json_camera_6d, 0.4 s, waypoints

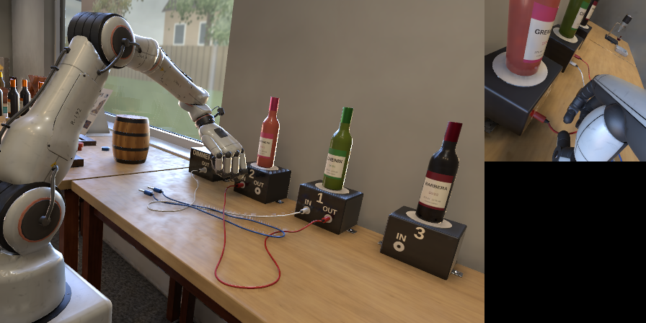R -49 63 1041, -2 94 34, 76 24 -60, 5, tips 24 48 154, 26 86 156, 9 62 103, -14 57 92, -31 56 82. Base. Camera 348, 13 -97 -21
{"arm": {"position": [-0.049, 0.063, 1.041], "rotation": [0.645, -0.250, 0.722, 0.764, 0.239, -0.599], "gripper": 0.005, "thumb": [0.024, 0.048, 0.154], "index": [0.026, 0.086, 0.156], "middle": [0.009, 0.062, 0.103], "ring": [-0.014, 0.057, 0.092], "little": [-0.031, 0.056, 0.082]}, "base": [0.000, 0.000, 0.000]}

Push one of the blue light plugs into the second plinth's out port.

{"arm": {"position": [-0.078, 0.056, 1.034], "rotation": [0.394, -0.318, 0.863, 0.916, 0.212, -0.340], "gripper": 0.006, "thumb": [0.024, 0.048, 0.154], "index": [0.026, 0.086, 0.157], "middle": [0.009, 0.062, 0.105], "ring": [-0.014, 0.057, 0.092], "little": [-0.030, 0.056, 0.084]}, "base": [0.000, 0.001, 0.000]}
